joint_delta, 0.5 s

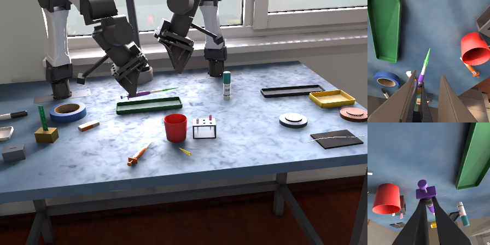R joints 25 18 88 60 61 -58, 391 -90 107, -1 52 -85, -100 4 4, 12. L joints 33 28 59 79 69 -57, 399 51 164, -1 -42 -91, 100 -4 0, 35. Camera 1361 -213 492, -86 24 -45, 29 96 -4

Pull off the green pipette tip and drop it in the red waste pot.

R500500500500500500490 L509489645361490513489
